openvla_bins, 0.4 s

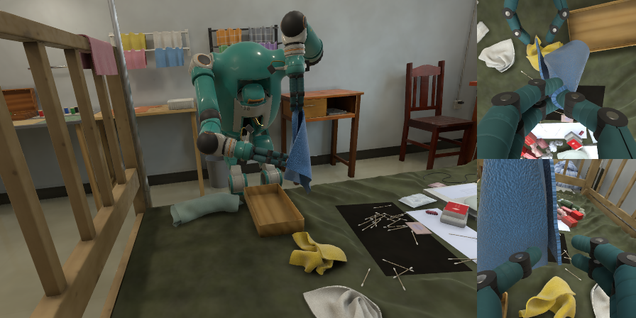R 132 1 830, 97 22 -5, -6 5 -100, 32, tips 0 -25 146, 12 24 147, -12 24 147. L 179 -163 831, 8 97 22, 9 -23 97, 0, tips 0 5 145, 12 -1 145, -12 -1 147. Base. Camera 597, -6 -94 -32

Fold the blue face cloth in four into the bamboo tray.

139 130 128 128 128 128 64 128 128 128 128 128 128 128 128 128 128 128 128 128 128 128 0 128 128 128 128 128 128 128 128 128 128 128 128
